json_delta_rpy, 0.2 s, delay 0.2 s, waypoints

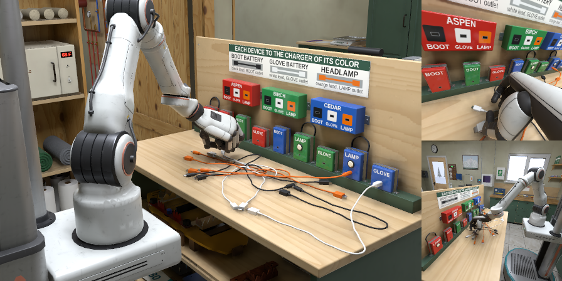R 644 351 31, 30 33 -89, 77 -63 2, 11, tips 24 43 154, 25 90 156, 9 62 105, -14 57 94, -30 56 85. Base. Camera -333 -960 570, 55 78 -30, 81 -58 -2

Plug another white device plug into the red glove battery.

{"arm": {"position": {"x": 6.8, "y": 6.8, "z": -2.1}, "rotation": {"roll": 0.2, "pitch": 0.1, "yaw": -0.9}, "grip": 0.09, "thumb": {"thumb_x": 0.8, "thumb_y": -0.2, "thumb_z": -0.8}, "index": {"index_x": -0.1, "index_y": -0.2, "index_z": 0.0}, "middle": {"middle_x": -0.1, "middle_y": 0.1, "middle_z": -0.6}, "ring": {"ring_x": 0.0, "ring_y": 0.1, "ring_z": -0.6}, "little": {"little_x": 0.7, "little_y": -0.5, "little_z": -0.9}}}
